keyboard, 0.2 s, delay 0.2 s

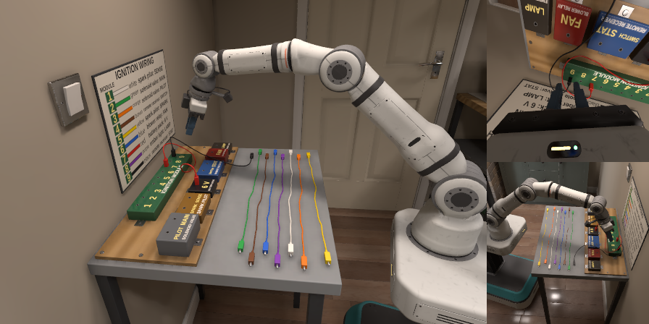R -189 358 948, -37 92 15, 15 22 -96, 22. Base. Camera 1350, -2 46 89, 100 4 0

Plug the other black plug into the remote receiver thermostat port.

> d30 r7 i7 q8 l8
